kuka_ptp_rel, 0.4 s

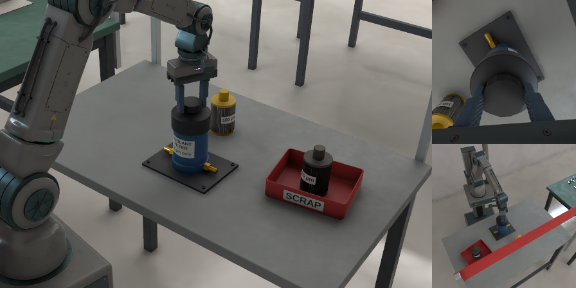R joints -6 23 4 97 -2 61 -66, 558 75 183, -1 -1 -100, -97 25 0, 50. Torso joints 461. Camera -357 -928 959, 59 59 -55, 72 -69 4

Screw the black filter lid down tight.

PTP_REL {A1 -7.96, A2 0.42, A3 -10.28, A4 -0.38, A5 4.73, A6 0.42, A7 41.95}
GRIP(39.9)
